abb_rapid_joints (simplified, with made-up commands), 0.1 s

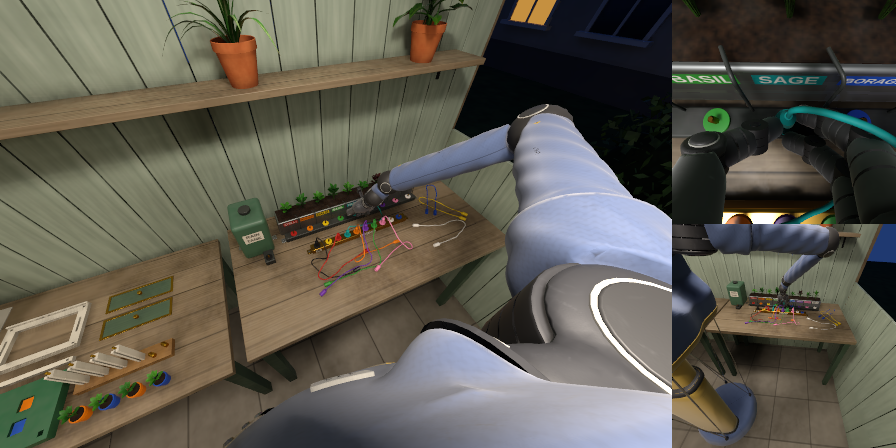R joints 86 56 -127 96 -22 -25 -147, 843 -458 896, 54 0 -84, -4 -100 -3, 4, tips 0 -12 174, 15 20 178, -15 9 174. Torso joints 922. Base. Camera 128 -40 1736, 61 -26 -75, -40 -92 0
MoveAbsJ [85.9,55.9,-126.9,95.6,-22.3,-24.9,-146.8], v10, fine, tool0;
g_MoveTo 4.2;
Set_thumb [0.0,-12.4,173.7];
Set_index [15.2,19.9,178.3];
Set_middle [-15.2,8.7,174.4];
Set_torso [922.4];
Set_base [0.0,0.0,0.0];

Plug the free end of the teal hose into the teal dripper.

MoveAbsJ [86.0,55.8,-126.8,95.6,-22.7,-24.7,-146.6], v10, fine, tool0;
g_MoveTo 28.9;
Set_thumb [0.0,-28.1,177.4];
Set_index [15.2,23.7,177.4];
Set_middle [-15.2,23.5,178.1];
